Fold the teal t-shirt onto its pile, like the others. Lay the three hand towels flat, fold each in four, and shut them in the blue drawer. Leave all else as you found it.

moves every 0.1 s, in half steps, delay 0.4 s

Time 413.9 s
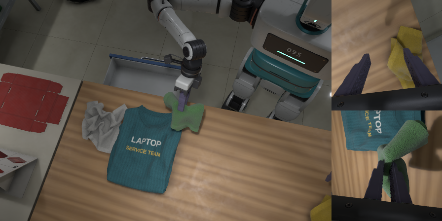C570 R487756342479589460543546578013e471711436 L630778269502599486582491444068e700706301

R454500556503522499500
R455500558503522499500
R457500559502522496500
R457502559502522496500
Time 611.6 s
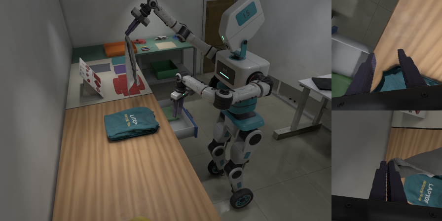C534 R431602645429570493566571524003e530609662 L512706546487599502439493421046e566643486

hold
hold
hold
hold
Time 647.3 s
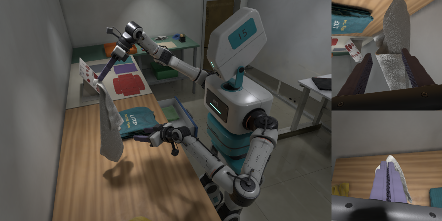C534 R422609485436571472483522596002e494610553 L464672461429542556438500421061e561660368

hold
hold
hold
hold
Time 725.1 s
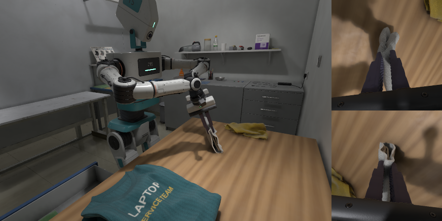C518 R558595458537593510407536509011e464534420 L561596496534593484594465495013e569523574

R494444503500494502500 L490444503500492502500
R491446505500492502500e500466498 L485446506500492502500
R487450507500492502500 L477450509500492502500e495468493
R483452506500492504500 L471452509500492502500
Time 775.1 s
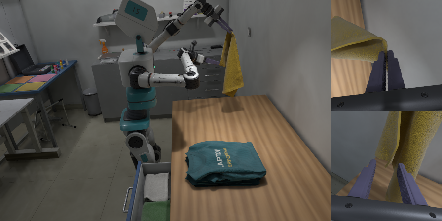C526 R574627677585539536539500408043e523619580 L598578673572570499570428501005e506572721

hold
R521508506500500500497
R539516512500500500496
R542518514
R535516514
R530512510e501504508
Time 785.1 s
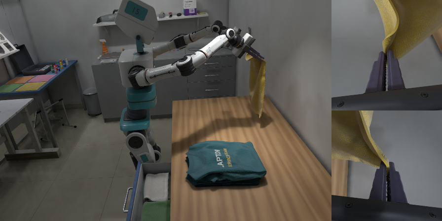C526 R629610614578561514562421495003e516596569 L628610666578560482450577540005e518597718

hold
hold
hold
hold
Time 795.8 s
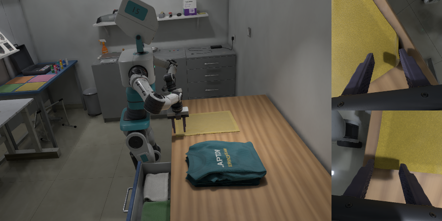C526 R502713605502598518600498502052e473625526 L504713668519594470415531544052e498651763

R517460501499500502500 L515460507504494505500
R523464500497502500500 L520466507506488509500e521470489
R534466501e524484508 L527468508506486512500
R543468503498500499500 L537468508506486512500
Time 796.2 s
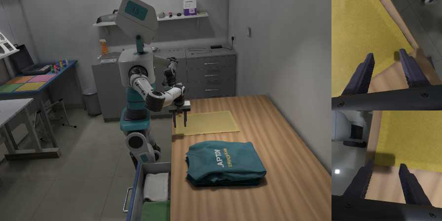C526 R504703605497598518600503503052e474623526 L506703669519594470415531544052e500647764

R550470503497500498500 L546468510507486510500
R558470504497500498500 L554470509507486510500
R566470505 L561472509507486510500
R571472506498500499500 L568472510507486510500
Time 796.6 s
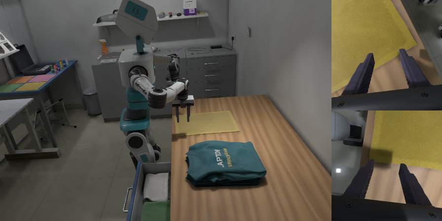C526 R510695605497599516600503502052e477620527 L511695671514596475410523537052e504640762

R578474507497500498500 L577474508507486510500
R584476506497502498500 L581476509507486510500
R590478508497502498500 L585478510506486509500
R587482509e546486538 L584480509506486509500e520474467
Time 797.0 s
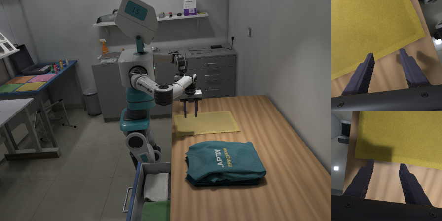C526 R523688606498599515600502502052e485618531 L523689673508598481405513528052e507635759

R555488507 L552488505
L519496502
R498500499500500497500
R498500499
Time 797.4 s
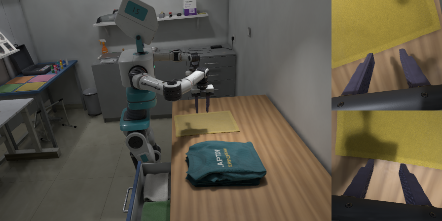C526 R541683608499599512600501501052e496616538 L541683675501599487402504518052e512631753

R501504498 L500506500500498500500
R504526498497500500500 L504526495502496501500
R504548498496500499500 L506546492504494501500
R505556496496502499500 L509554492506492499500
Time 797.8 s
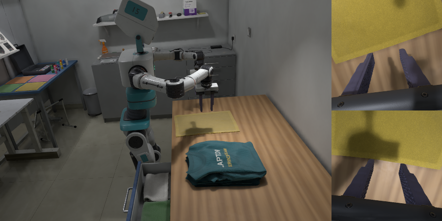C526 R546682609500599512600500501052e500615542 L545682675500599488401502517052e514628750

R505554496493502500500 L508552493506492499500
R504550498 L506550495506492499500
R504548498494500498500 L505550496506492499500
R502548497494502498500 L502548497507490500500
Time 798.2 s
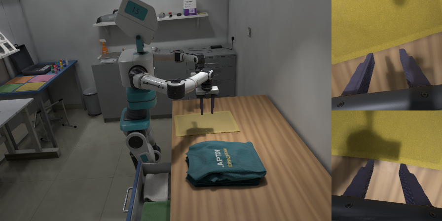C526 R547689608500599510600500501052e501617542 L546689674500599490401501513052e514631749

R501546498496502499500 L501546498506492502500
R501542498496500499500 L501542498503494500500
R500542500496500499500 L501540498503496500500e498510496
R500540500497500500500 L500540500503496500500
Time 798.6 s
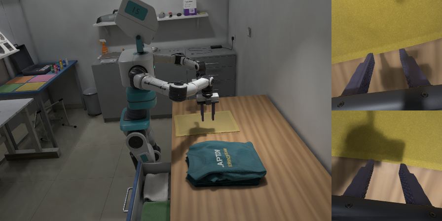C526 R548700608501600505600499500052e503621544 L548700673500600495400501507052e514636745

R500538500497500500500 L501538498503496500500
R500536500 L500536500503498500500
R500532500497500500500 L500530500503498500500
R500518500 L500520500
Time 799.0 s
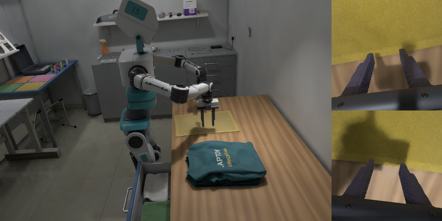C526 R548710607501600502600499500052e504625546 L548710673500600498400500502052e514639742

hold
R500500500
hold
hold
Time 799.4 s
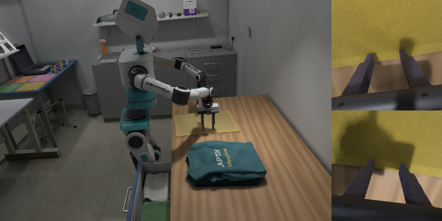C526 R548717607500600500600500500052e506628549 L548717673500600500400500500052e514642740

R500506500 L500504500
R500512500 L500510500
R500514500e502498501 L499514502
R498514499 L500514500
R499514502 L500514500
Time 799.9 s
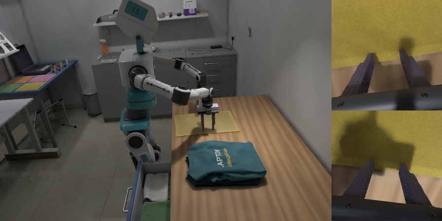C526 R548717607500600500600500500052e506628549 L548717673500600500400500500052e514643740

R499514502 L500514500
L500508500
hold
hold
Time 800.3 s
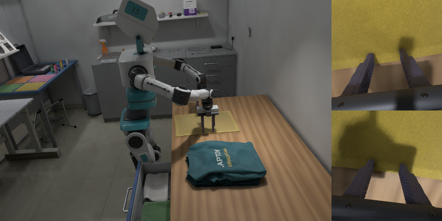C526 R548720607500600500600500500052e506629549 L548720673500600500400500500052e513644739

R500502500500500500492 L500502500500500500493
hold
R501502498 L503502500
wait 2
L500502500
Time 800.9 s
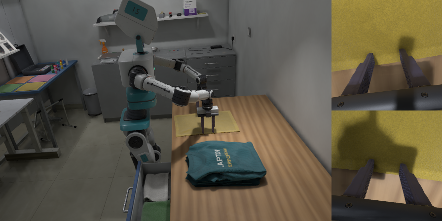C526 R548721608500600500600500500052e506629550 L548721673500600500400500500052e513645739

R500502500500500500496 L500502500500500500495
R503502500
R503502500500500500493 L503502500500500500494
hold
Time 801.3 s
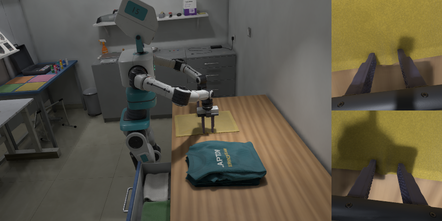C526 R548721608500600500600500500044e506629550 L548721673500600500400500500045e513645739

R503502500 L503502500
hold
hold
R500502500500500500495 L502502501500500500493
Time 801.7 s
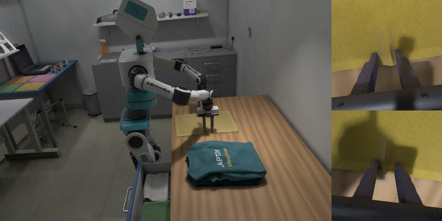C526 R548721608500600500600500500033e506629550 L548722673500600500400500500035e513645739

R503502500 L503502500
hold
hold
R502502501500500500494 L502502501500500500496
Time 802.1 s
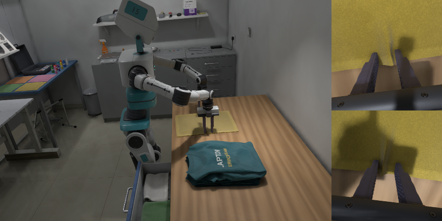C526 R548721608500600500600500500028e507629550 L548721673500600500400500500028e513645739

hold
R503502500 L504502501
R503502500500500500495 L504502501500500500493
hold
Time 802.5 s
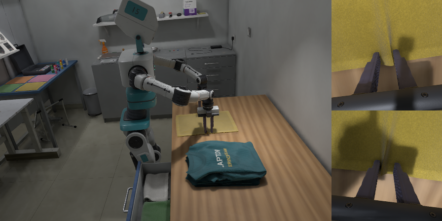C526 R548721608500600500600500500023e507629550 L549721673500600500400500500024e513645739

hold
R503502500500500500493 L502502501501500498495
hold
L503502500500500500500
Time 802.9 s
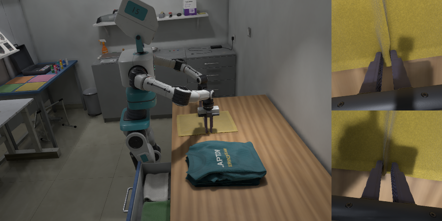C526 R549722608500600500600500500018e507629550 L549721673500600500400500500017e513645738

hold
R502502501500500500494 L502502501500500500493
R503502500500500500494 L502502501500500500493
L503502500500500500494
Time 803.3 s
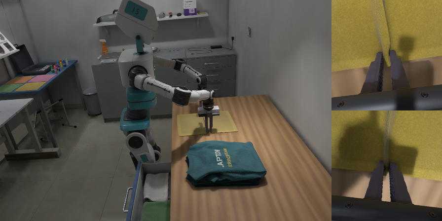C526 R549721608500600500600500500012e507629550 L549721673501600500400501500014e513645738

L503502500500500500494
L502502501500500500495
hold
hold
